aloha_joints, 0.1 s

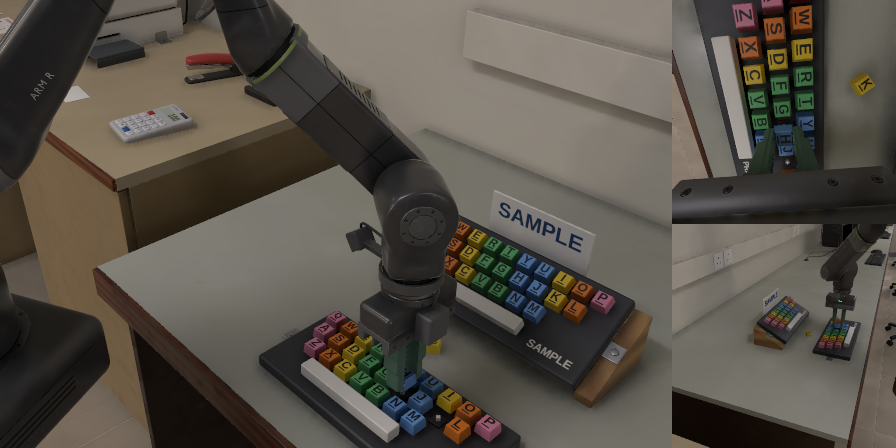R joints 63 52 85 0 43 -126, 235 -493 57, 0 0 -100, 89 -45 0, 20. Torso joints 452. Base. Camera -381 -640 654, 79 30 -53, 35 -94 0
[1.103, 0.904, 1.483, -0.003, 0.753, -2.205, 0.18, 0.452, 0.000, 0.000, 0.000]

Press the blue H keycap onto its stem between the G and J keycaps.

[1.102, 0.909, 1.483, -0.003, 0.748, -2.202, 0.00, 0.452, 0.000, 0.000, 0.000]
